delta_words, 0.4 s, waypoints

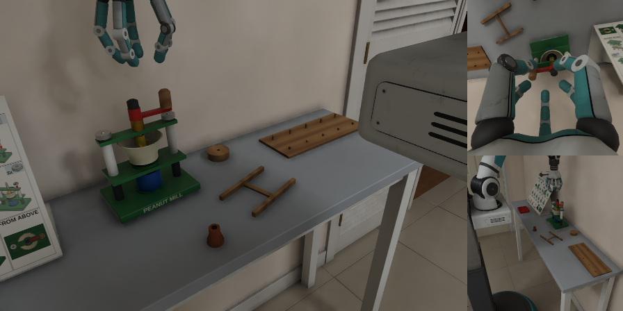R -165 118 582, 0 100 0, -88 0 47, 55, tips 0 -35 147, 34 -11 146, 21 29 147, -21 29 147, -34 -11 146. Base. Camera 1288, -2 49 87, 100 4 0

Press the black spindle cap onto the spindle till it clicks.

done
